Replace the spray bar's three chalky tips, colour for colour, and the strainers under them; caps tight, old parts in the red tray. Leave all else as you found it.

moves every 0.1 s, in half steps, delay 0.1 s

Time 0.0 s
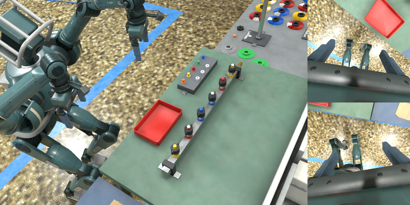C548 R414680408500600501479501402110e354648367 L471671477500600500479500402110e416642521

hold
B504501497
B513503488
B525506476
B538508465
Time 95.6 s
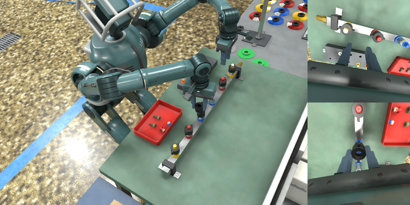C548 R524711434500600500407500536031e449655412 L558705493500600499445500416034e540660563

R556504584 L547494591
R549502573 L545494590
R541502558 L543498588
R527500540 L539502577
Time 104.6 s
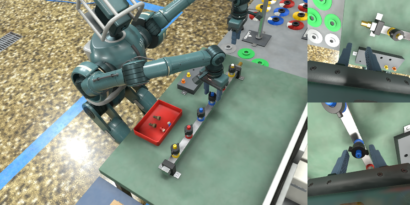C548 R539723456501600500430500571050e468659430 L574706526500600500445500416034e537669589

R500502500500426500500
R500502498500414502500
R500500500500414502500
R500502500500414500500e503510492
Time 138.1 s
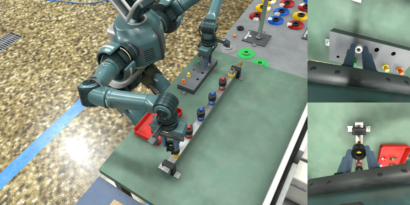C548 R494709387500600500407500536032e428669420 L541733519500600500445500416018e563660588

L514434486e488480502
L530442472e493488489
L550454456e498494471
L564464444e499500458
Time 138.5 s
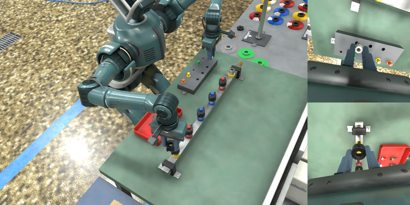C548 R494709387500600500407500536032e427669420 L546719515500600500445500416018e560656589

L568474438e500506450
L568480438e499508447
L559486447e498508451
L548494458e499510460
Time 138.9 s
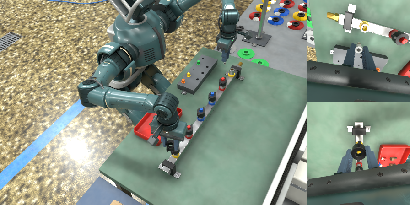C548 R494709387500600500407500536032e427669420 L561713502500600501445500416018e560657578

L532502472e501510474
L516506484e502508486
L507506493e501504496
hold
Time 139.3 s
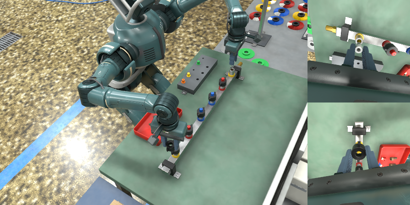C548 R494709387500600500407500536032e427669420 L567714497500600500446501416018e560659571

hold
hold
L498504502
L498510502
L498522500
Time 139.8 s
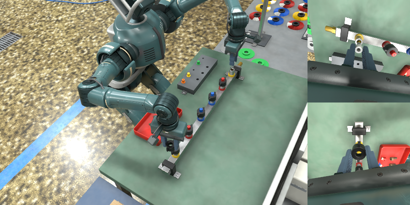C548 R494709387500600500407500536032e427669420 L567714497500600500445501416018e560659571

L500528500
L500530500
L500528500
L500520500
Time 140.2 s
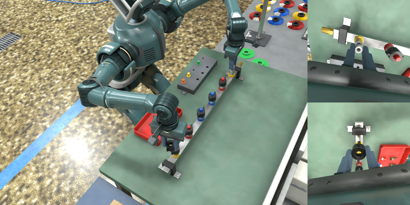C548 R494709387500600500407500536032e427669420 L567720497500600501445501416018e562661571

L500512500
hold
hold
hold
L500500500500500500510
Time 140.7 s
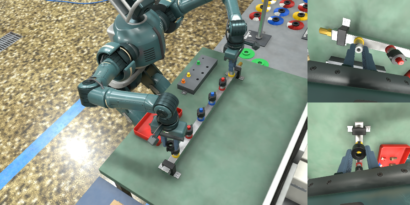C548 R494709387500600500407500536032e427669420 L567723497500600500446501416018e562662571

L500500500500500500507
hold
hold
L500492500500500500503
L500480500
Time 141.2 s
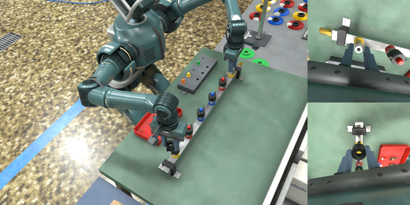C548 R494709387500600500407500536032e427669420 L567723497500600500446501416025e562662571

L492470501
L475464505e487476504
L448476510e486474512
L419500516e490480513
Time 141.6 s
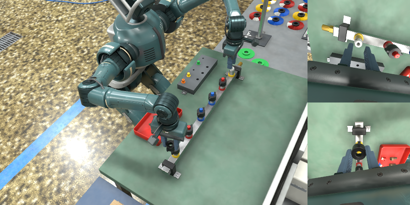C548 R494709387500600500407500536032e427669420 L564717497500600500446500416028e561659572

L403518520e491482511
L397526519e490482503
L395530519e487484494
L395532519e484484486
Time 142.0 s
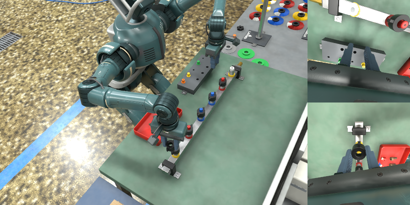C548 R494709387500600500407500536032e427669420 L544719501501600500446501416028e558655573

L403530520e484484482
L417526518e484486480
L438520512e486490480
L459512507e490494487
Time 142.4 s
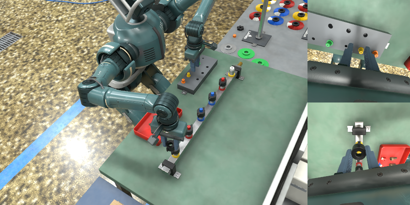C548 R494709387500600500407500536032e427669420 L523726505501600500446500416028e554651569

L477506503
hold
L500500500
hold
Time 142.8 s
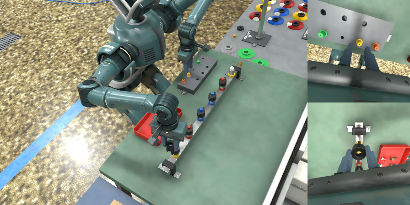C548 R494709387500600500407500536032e427669420 L517727506500600500445500416028e553650567

hold
L500508498
L501518496
L500528498
L500532500
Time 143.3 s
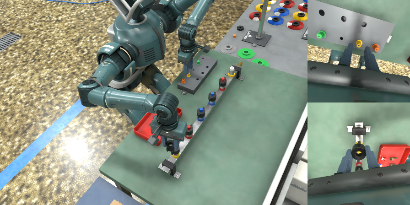C548 R494709387500600500407500536032e427669421 L517729505500600500445500416028e553651566

L500528500
L500518500
L500508500
L500502500
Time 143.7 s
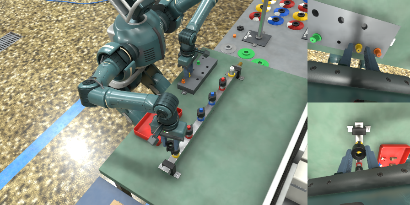C548 R494709387500600500407500536032e427669421 L517735505500600500445500416028e554653564

hold
L500500500500500500481
hold
hold
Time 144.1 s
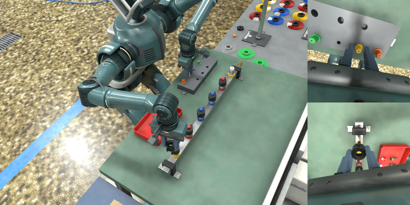C548 R494709387500600500407500536032e428669420 L517735505500600500445500416021e554653564

hold
hold
hold
L500500500500500500497
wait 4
L500488500
L502476500
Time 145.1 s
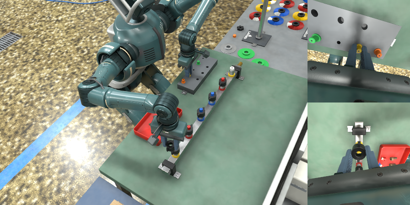C548 R494709387500600500407500536032e427669420 L517735505500600500445500416012e554653564

L510460497e496486518
L525448495e499486526
L550448490e506496529
L574454487e514506530
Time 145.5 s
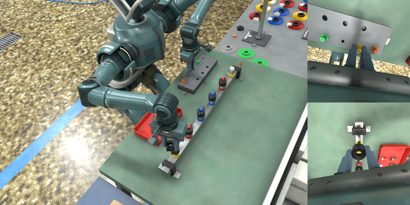C548 R494709387500600500407500536032e427669420 L521726505500600500445500416012e554651568

L587460485e517510524
L589464483e514512518
L591468483e513514512
L593470484e511514505
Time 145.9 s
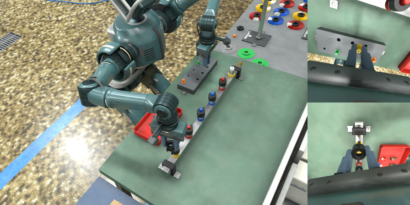C548 R494709387500600500407500536032e427669420 L540717501500600500445500416012e557653573

L593474484e508512499
L589480483500500500500e507514493
L574490485e507514489
L558500489e507514489
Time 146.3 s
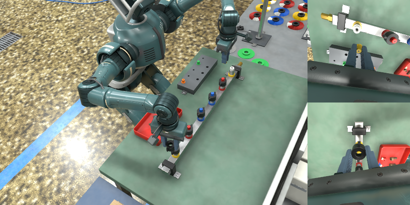C548 R494709387500600500407500536032e427669420 L560712498499600500445500416012e559656573

L537510493e505512493
L517516496
L504510499
L500502500
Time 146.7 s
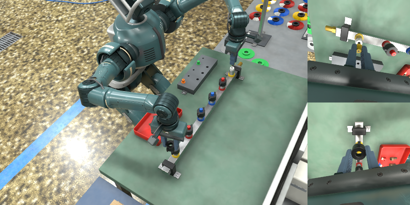C548 R494709387500600500407500536032e427669420 L567714497500600501445500416012e560659571

hold
hold
L498506500
L498512500
L500518500
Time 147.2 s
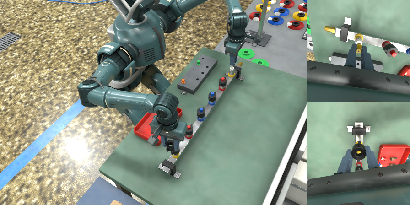C548 R494709387500600500407500536032e427669420 L567715497500600500445500416012e561659571

L500520500
L500518500
L500514500
hold
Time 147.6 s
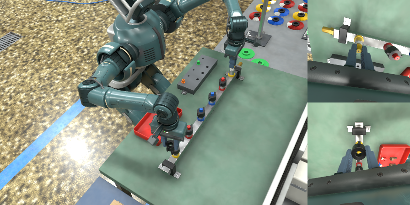C548 R494709387500600500407500536032e427669420 L567719497500600500445500416012e561661571

hold
L500500500
hold
R502500502 L500500500500500500508
R507500511
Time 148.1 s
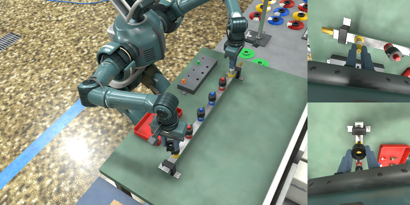C548 R494709387500600500407500536032e427669420 L567719497500600500445500416012e562661571

R515500524 L500498500500500500518
R530500546 L500488500
R546502566 L500474502
R554502579e523480509 L499460510
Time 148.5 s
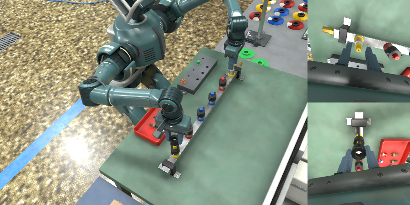C548 R499710395500600500407500536032e428669421 L567717497500600500446500416034e562661571

R558502586500500498500e531476510 L499452522
R559500590e537478511 L497458552
R559502590e545478514 L496472582
R561502590 L496480598
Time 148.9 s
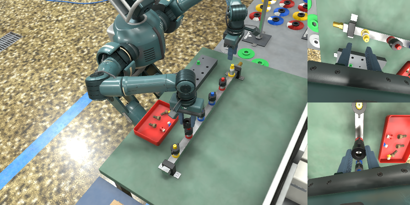C548 R512710414501600500407501536032e435664423 L566708505500600500445500416034e561657577

R561500590 L495486602e497500600
R559502588 L495490602e493504600
R559502588 L495494602e491514600
R559502590 L495494604e488524597
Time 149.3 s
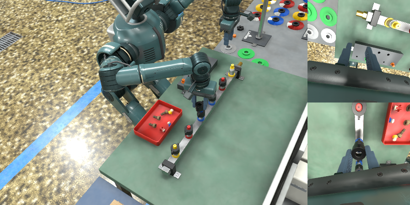C548 R525711434500600500407500536032e448659427 L565705527500600500445500416034e560657599

R559500590 L495494604e482530594
R559500588 L495494602
R561502588 L496496598
R561502588 L497500586
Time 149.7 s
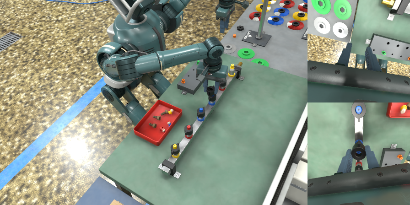C548 R538711455500600500407500536032e462656435 L563704550500600500445500416034e557664621

R559502588 L497504568
R559502588e567496563 L498508544
R559502588 L499510524
R559502588498500500500 L500506512
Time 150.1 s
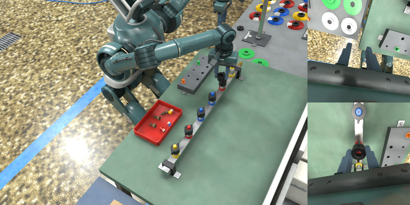C548 R552711475500600500407500536032e478655447 L563706563500600500445500416034e553673633

R558504586
R551502575 L500500500
R543502562
R529500542
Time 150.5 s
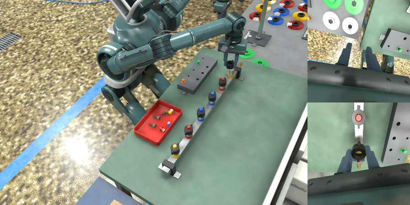C548 R563712492500600500407500536032e492658463 L563706564500600500445500416034e552674634

R517502526
R509500511
hold
R500500500
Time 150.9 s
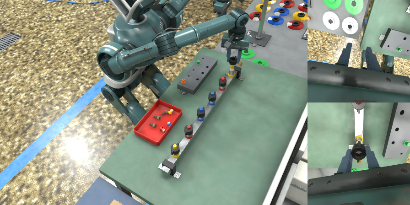C548 R567712498500600500407500536032e496661470 L563706564500600500445500416034e553674634

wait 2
R500504500
R500508500
R500518500
R500526500
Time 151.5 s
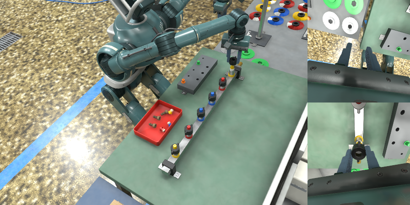C548 R567713498500600500407501536032e496661470 L563706564500600500445500416034e553674634

R500530500
R500530500e501504496
R500526500
R500522500
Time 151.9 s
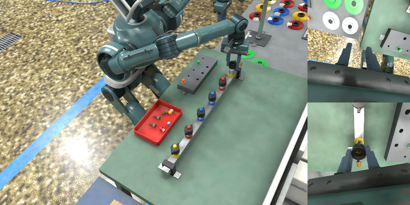C548 R567719498500600500407500536032e497663469 L563706564500600500445500416034e553674634

R500518498
R500510498
R500504500
hold
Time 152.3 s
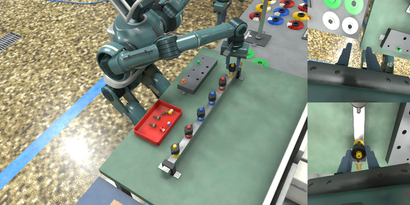C548 R567723498500600500407501536032e497664468 L563706564500600500445500416034e553674634

hold
R500504500500544500500
R500504500500590498500
R500504500500606498500
R500502500500608498500e496482518
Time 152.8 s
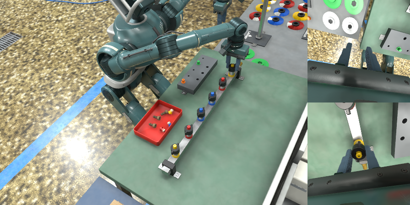C548 R567723497500600500423500564032e497663469 L563706564500600500445500416034e553674634

R500502500498608498500
R500500500498602498500
R500498500498564500500
R500494500498522500500
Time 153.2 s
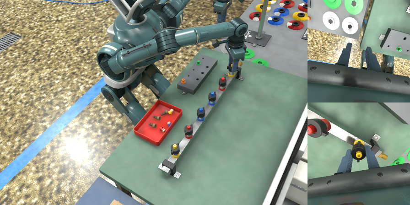C548 R567723497500600500492500600032e496660472 L563706564500600500445500416034e553674634

hold
hold
R500494500498500500519
hold
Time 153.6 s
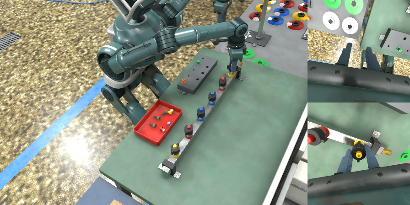C548 R567723497500600500502500600031e496659473 L563706564500600500445500416034e553674634

hold
hold
R494502501500496500500
R473504509500484500500
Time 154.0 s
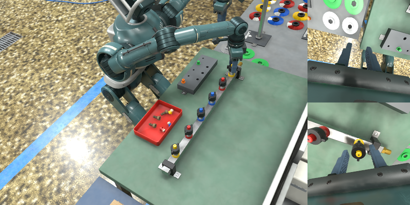C548 R567722497500600499502501600050e496659473 L563706564500600500445500416034e553674634

R455504519500472500500
R454502526500464500500
R466502532500462500500
R485502536500464500500e499492510
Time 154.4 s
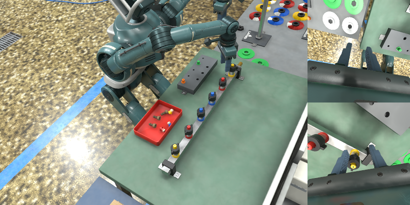C548 R558723502500600499480501598050e492655469 L563706564500600500445500416034e553674634

R503500537500464500500
R518500535500464502500
R531500526500464502500
R539500513502464500500
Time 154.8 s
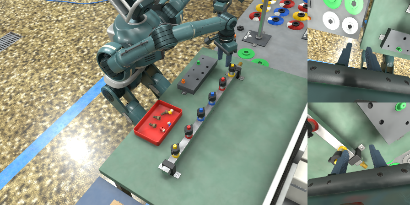C548 R559723509500600499454501589051e493655472 L563706564500600500445500416034e553674634

R540500499502464500500
R537500480500468500500
R526502467500476500500
R512502455500486498500
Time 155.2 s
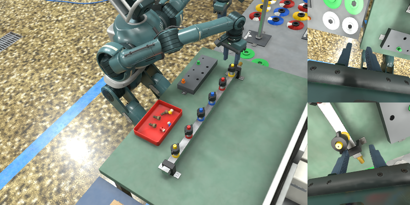C548 R567723508500600500433500574050e499662476 L563706564500600500445500416034e553674634

R495500447
R474500450
R457498458
R448498479
